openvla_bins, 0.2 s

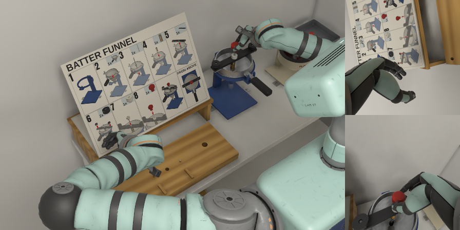R 206 -225 1489, -50 46 73, 26 -72 64, 14, tips 13 21 104, 13 58 105, 6 38 53. L -178 105 1256, -70 49 52, 4 75 -65, 40, tips 12 -13 104, 18 -66 106, 3 -65 105. Base. Camera 1230, -1 -66 -75

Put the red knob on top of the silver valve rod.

128 128 128 128 128 128 57 127 116 131 127 141 131 128 127 129 128 128 128 128 128 128 128 128 128 128 128 128 128 128 128 128 128 128 128
